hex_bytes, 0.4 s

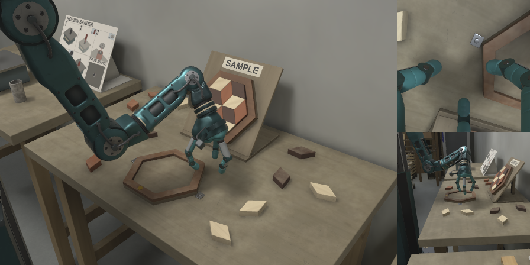R 10 644 913, 0 100 1, -68 -1 73, 67, tips 0 -42 153, 36 21 153, -36 21 152. Base. Camera 747, -2 51 86, 100 4 0

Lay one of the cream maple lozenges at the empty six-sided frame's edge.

7CC6668757FC80B5F18BB800800800800800800800800800800800800
